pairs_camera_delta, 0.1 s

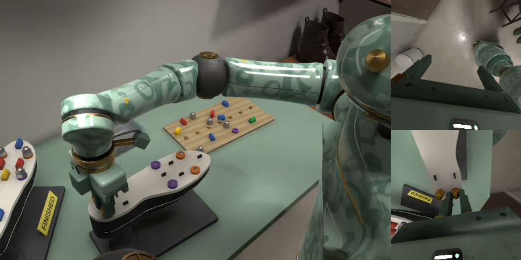R -170 143 745, -2 76 65, 68 48 -55, 18. L 32 453 223, -2 75 66, 23 -63 74, 110. Base. Camera 787, 2 -75 -66

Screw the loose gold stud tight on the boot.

R: position x=+0 y=-1 z=+0 rotation rx=-0.3 ry=+16.3 rz=+13.5 grip=+15 | L: position x=+0 y=-1 z=+0 rotation rx=+0.0 ry=+0.0 rz=+0.0 | base forward=+0 left=+0 turn_left=+0.0
